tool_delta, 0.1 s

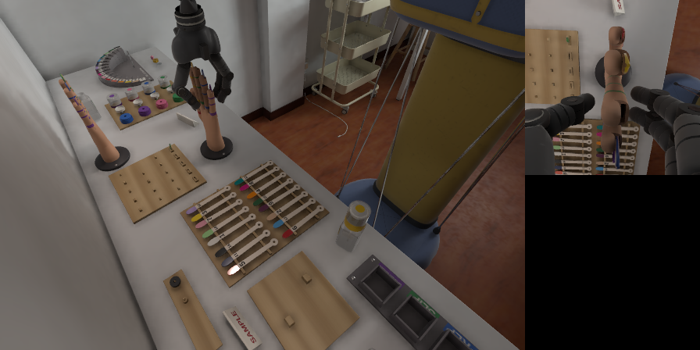R -166 392 622, -3 100 2, 80 1 60, 46, tips 0 -35 176, 15 33 178, -15 33 178. Base. Camera 1365, -4 75 66, 100 5 0

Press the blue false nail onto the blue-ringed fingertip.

R500500502500500500501t500500500i500500500m500500500 B500500500
